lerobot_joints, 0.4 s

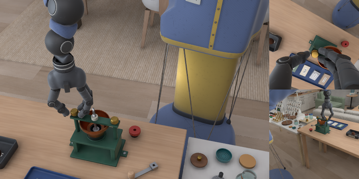R joints 126 37 -130 107 -66 23 32, 754 -257 184, -1 0 -100, -54 84 1, 25, tips 0 -25 177, 15 23 178, -15 23 178. Torso joints 582. Camera 1332 227 925, -68 -31 -67, -41 91 0
{"j1.pos": 126.3, "j2.pos": 36.6, "j3.pos": -130.1, "j4.pos": 106.8, "j5.pos": -66.1, "j6.pos": 22.6, "j7.pos": 31.8, "grip.pos": 16, "thumb_x.pos": 0.0, "thumb_y.pos": -24.5, "thumb_z.pos": 176.7, "index_x.pos": 15.2, "index_y.pos": 22.7, "index_z.pos": 178.1, "middle_x.pos": -15.2, "middle_y.pos": 23.4, "middle_z.pos": 178.3, "t1.pos": 581.6}

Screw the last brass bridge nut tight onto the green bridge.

{"j1.pos": 129.3, "j2.pos": 34.2, "j3.pos": -135.3, "j4.pos": 107.1, "j5.pos": -61.3, "j6.pos": 24.4, "j7.pos": -12.9, "grip.pos": 16, "thumb_x.pos": 0.0, "thumb_y.pos": -24.3, "thumb_z.pos": 176.7, "index_x.pos": 15.2, "index_y.pos": 22.6, "index_z.pos": 178.5, "middle_x.pos": -15.2, "middle_y.pos": 23.1, "middle_z.pos": 178.4, "t1.pos": 582.3}
